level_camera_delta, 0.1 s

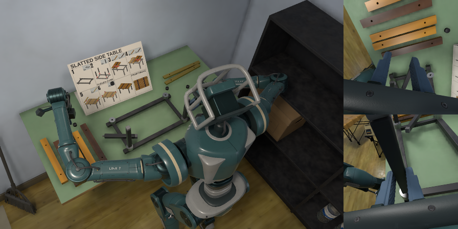R 176 1284 968, -75 42 -51, -56 0 83, 19. L -371 1142 738, 1 100 -1, -7 1 100, 33. Base. Camera 1416, 6 81 59, 100 -7 0

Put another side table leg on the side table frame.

R500500500500500500514 L500500500
